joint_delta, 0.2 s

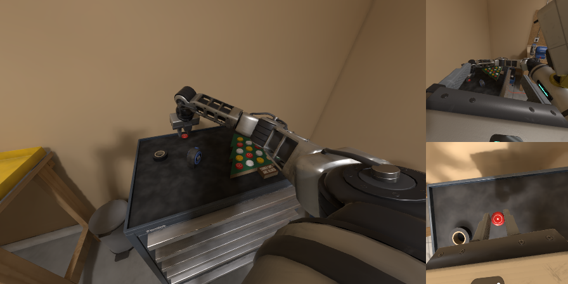R joints 67 44 -54 77 -128 84 39, 614 -340 67, 43 -12 -90, -27 -96 0, 29. L joints 82 38 -21 99 -50 79 -30, 352 99 470, -9 -98 -18, -96 13 -25, 110. Torso joints 471. Base. Head -42 34. Camera 106 -59 402, 61 -55 -56, -67 -74 0

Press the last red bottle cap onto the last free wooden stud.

R458591521621517536578471 B500500500
